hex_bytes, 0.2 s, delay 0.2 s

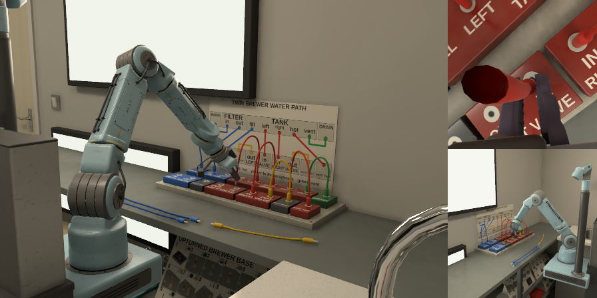R 46 383 1445, 55 81 22, 37 0 -93, 12. Base. Camera 474, 0 19 98, 100 -2 0

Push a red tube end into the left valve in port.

7D37FE8367FB81E7FCFFF800800800
